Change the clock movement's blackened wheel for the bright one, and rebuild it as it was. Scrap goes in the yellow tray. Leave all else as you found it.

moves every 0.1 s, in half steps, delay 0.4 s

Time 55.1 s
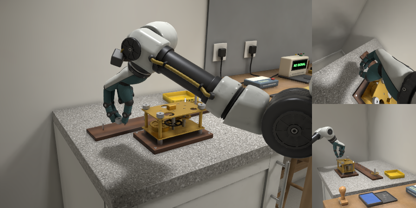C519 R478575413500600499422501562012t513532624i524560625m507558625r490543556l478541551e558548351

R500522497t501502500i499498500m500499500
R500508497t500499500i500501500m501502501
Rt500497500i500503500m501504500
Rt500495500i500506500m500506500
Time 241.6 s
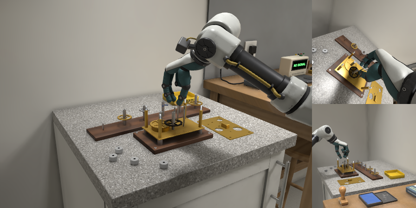C519 R515563431494600507436491576014t515532624i524561625m506561625r490540566l479539560e592554368

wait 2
R500512497
R500526497503502500500
R500536497
R499532496t500504500i500496500m500495500
R499530496
R500524497i500496500m500495500
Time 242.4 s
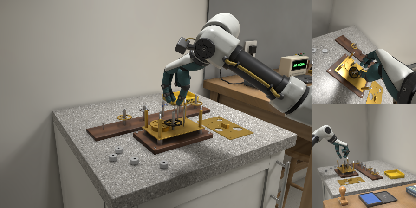C519 R514565431494600507436491576014t515532624i524561625m506561625r490540566l479539560e593554367

R500514497t500503500i500496500m500495500
Rt500503500i500496500m500495500
Rt500503500i500501500m500495500
R500498497t499500500i499499500m500499500
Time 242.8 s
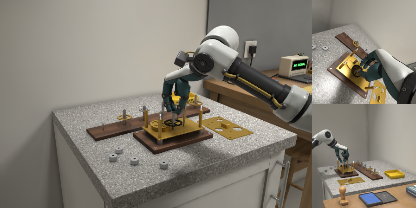C519 R514572430494599508436490576007t515536624i524558625m506557625r490540566l479539560e594556365

Rt500503499i499497499m500498499l500500499
Rt500505498i499494498m500499498r500500497l500500497
Rt501506498m500497498
Ri499496499r500500497l501500497
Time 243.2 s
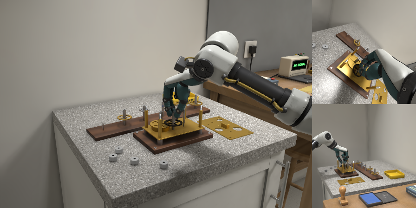C519 R514573430493599508436490576002t515538624i524557626m506553626r490540566l479539560e594556364

Rt501503500i499497500m500498500r500500497l500500498
R500488497m500499500l500501498
R500472497i499496499r499501498
R499456498
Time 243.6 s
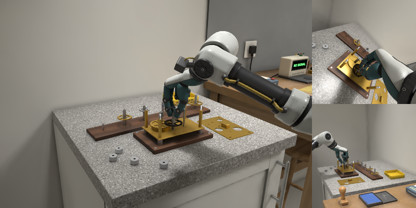C519 R514573430494599508436490576000t515539624i524555625m507552624r491540563l479539557e594556364

R499448498
R499444498
R500440497
R504438512503502500500t501505498
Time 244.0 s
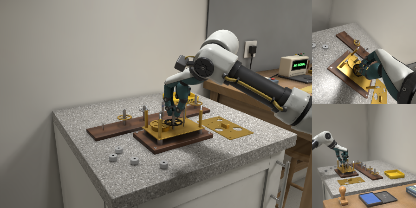C519 R515571430494599508436490576000t515539624i524556626m507551625r490541560l479540555e593555365

R511440539505504504500t501507498i499494498m500498500r500501499l500501499
R522454571508510504500t501506498
R530472597510512507500t500505499
R534490609512516509500i498495499m499499500
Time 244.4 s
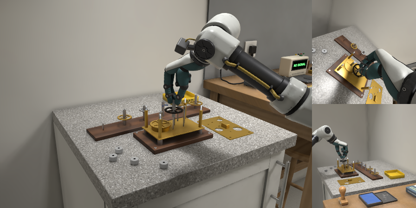C519 R515560431493599508436490576000t515538625i524555626m507551625r490541560l479540555e591553370

R536496615516516511500r500500501l501499500
R535498611516516511500t501506498
R535498611516516508500i499495498m500499499
R533498612516516508500t502507498r500500499
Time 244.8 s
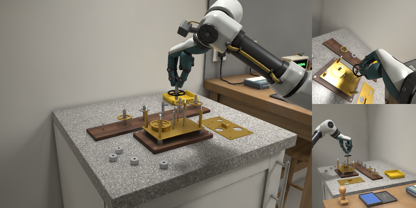C519 R518553445491599514442484579000t515538624i525554626m507551625r490542559l478541554e598546382

R533498615516518508500l500501499
R533498615516518508500r500501498
R536496615516516508500i498494498
R532496603515514507500
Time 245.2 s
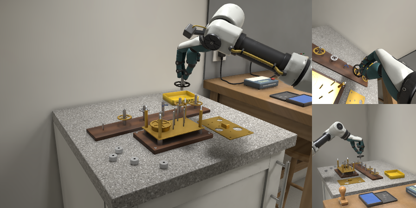C519 R525554468487596524452473583000t514539624i524554626m506551625r490541560l479540554e603540390

R525496584514512505500
R515498554510508503500
R508498524507504502500
Rt501505498
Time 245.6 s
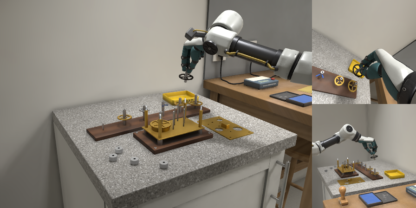C519 R531553491485593534462463585000t515539624i524555626m506551625r490542558l478541553e599534395

Rt501504499i499495498r500500501
Rl500499501
R499496496r500499501
Rt502505498r500499501
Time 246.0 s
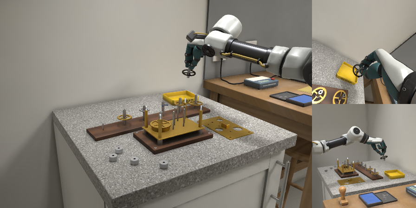C519 R534554501484591539467458585000t515539624i524555626m506551625r490542558l478541553e596533397

hold
R499494496
hold
hold
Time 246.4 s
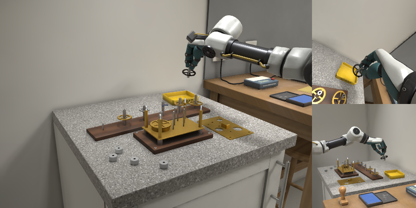C519 R534554501484590540467457584000t515539625i524554626m506551625r490542559l478540554e596533397

hold
B503498500
B512490500
B523481500
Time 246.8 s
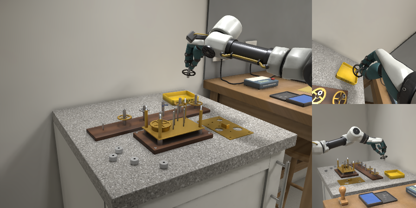C519 R534554501484590540467457584000t515539624i524554626m506551625r490541560l478540554e596533397

B530475500
B529476500
B521482500
B510492500
hold
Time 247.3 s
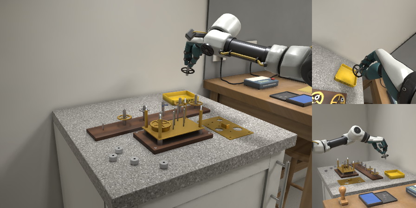C519 R532552507484590540468457584000t515539624i524554626m506551625r490541560l478540554e592533406

hold
hold
hold
hold
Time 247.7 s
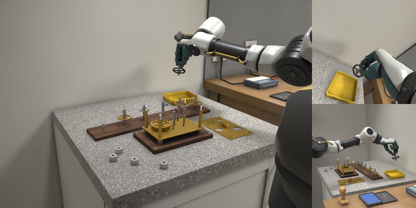C519 R526555519485591539467458585000t515539624i525554626m506551625r490541560l478540554e591533413

hold
hold
hold
hold
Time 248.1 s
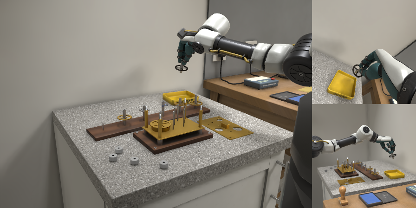C519 R528553516484590540467457584000t515539624i524554626m506551625r490541560l478540554e590533412

hold
R500500497
R499520498
R502540499
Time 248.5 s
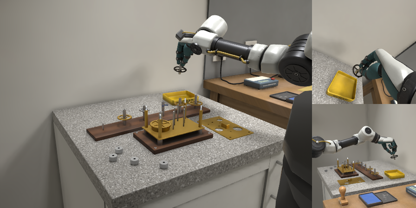C519 R527554517484591540467457584000t515539624i525554626m506551625r490541560l478540554e590533412

R502554499
R503552498
R500532497
R499512496
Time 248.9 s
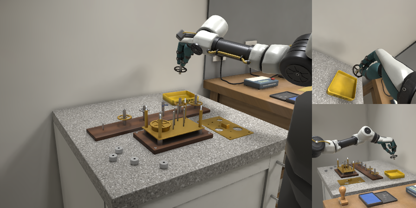C519 R527556517484590540467457584000t515539624i525554626m506551625r490541560l478540554e589534412

hold
hold
hold
hold
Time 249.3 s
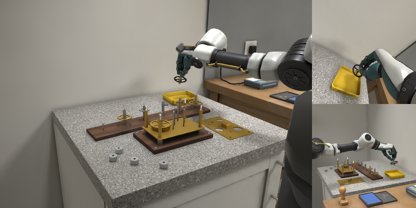C519 R528565517485591539467458584000t515539624i524554626m506551625r490541560l478540554e587535410

R503494498
hold
R503494498
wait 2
R502512499
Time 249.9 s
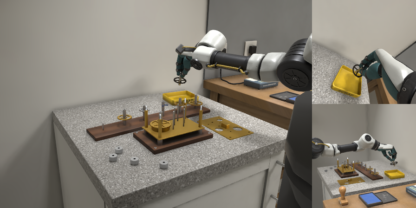C519 R528565517484590540467457584000t515539624i524554626m506551625r490541560l478540554e588535410

R503532500
R504546502
R504546502
R503540500
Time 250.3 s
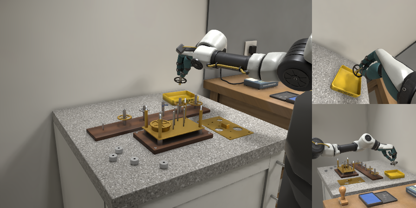C519 R528565517484590540467457584000t515539624i525554626m506551625r490541560l478540554e588535410

R500532497
R500524497
R500522497t501504499i499497499
R502516496t500501500i500499500
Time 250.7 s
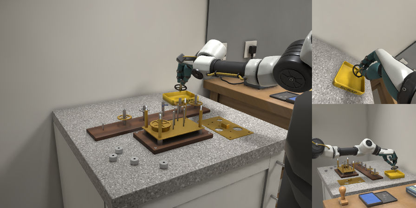C519 R528575518484591539467458584000t515539624i525554626m506551625r490541560l478540554e584536409

Rt500499500i500501500m500501500
R502498496t500497500i500503500m500504500
Rt500495500i500505500m500506500
R500496497t500490500i501511499m500515500r500500502l500500502
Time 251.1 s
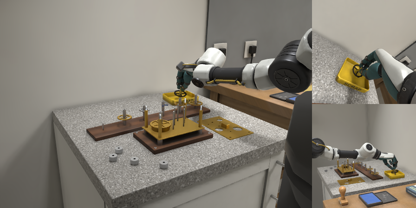C519 R528580518484591539467458584000t515538624i525555626m506551625r490541560l478540554e581536409

Rt500493500i499508499m500512500r500498503l501498503
Rm500507500r500498503
R503492490i499500500r500499503l501499503
R507488482
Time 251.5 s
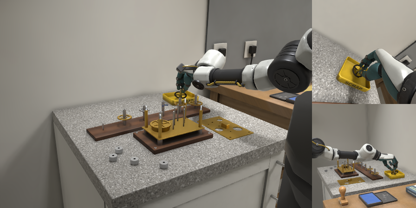C519 R529581518484590540467457584012t515533624i525561626m506558625r490541560l478540554e581536408

R509476476
R511458477r500501502l500501501
R507442482
R505436486
